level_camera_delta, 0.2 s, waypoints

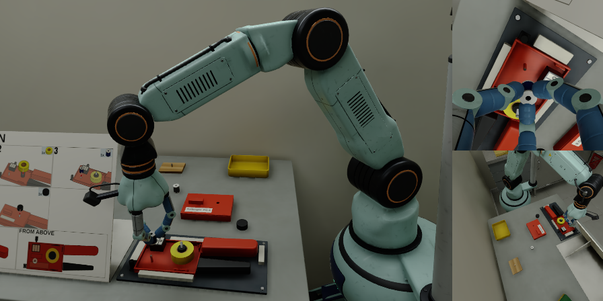R -166 426 483, 0 100 1, 14 -1 99, 11, tips 0 -13 145, 12 7 146, -13 7 146. Camera 508, -1 44 90, 100 3 0

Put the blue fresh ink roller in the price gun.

R494511494499500501489t500513493i481491489m518491489
